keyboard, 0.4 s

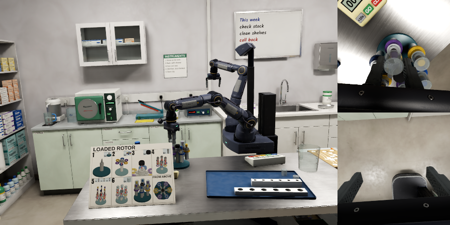R 411 267 2613, -1 96 28, 100 0 7, 110. L -2 508 1672, 0 100 0, -57 0 82, 31. Base. Camera 690, -1 19 98, 100 4 0

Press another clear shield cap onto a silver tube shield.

L> f26 x31
